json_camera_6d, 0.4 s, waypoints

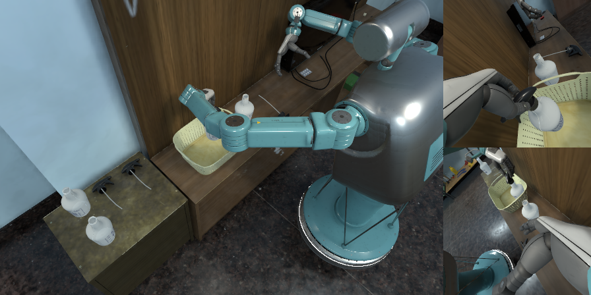R 313 -354 1410, 42 90 -11, -79 42 44, 96, tips 15 -23 117, 21 117 118, 4 117 119. L -51 -165 1387, 8 52 85, -30 82 -48, 10, tips 24 -35 124, 20 -63 125, 3 -56 123. Base. Camera 1225, 1 -57 -82
{"right": {"position": [0.313, -0.354, 1.410], "rotation": [-0.443, 0.102, -0.891, -0.792, 0.422, 0.442], "gripper": 0.096, "thumb": [0.015, -0.023, 0.117], "index": [0.021, 0.117, 0.118], "middle": [0.004, 0.117, 0.119]}, "left": {"position": [-0.051, -0.165, 1.387], "rotation": [0.951, 0.215, -0.221, -0.298, 0.824, -0.482], "gripper": 0.010, "thumb": [0.024, -0.035, 0.124], "index": [0.020, -0.063, 0.125], "middle": [0.003, -0.056, 0.123]}, "base": [0.000, 0.000, 0.000]}

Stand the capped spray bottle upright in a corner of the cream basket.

{"right": {"position": [0.313, -0.353, 1.411], "rotation": [-0.447, 0.098, -0.889, -0.794, 0.413, 0.445], "gripper": 0.096, "thumb": [0.015, -0.022, 0.118], "index": [0.021, 0.116, 0.119], "middle": [0.004, 0.117, 0.119]}, "left": {"position": [-0.051, -0.161, 1.392], "rotation": [0.953, 0.217, -0.214, -0.296, 0.824, -0.483], "gripper": 0.013, "thumb": [0.024, -0.032, 0.125], "index": [0.020, -0.065, 0.125], "middle": [0.004, -0.058, 0.123]}, "base": [0.000, 0.000, 0.000]}
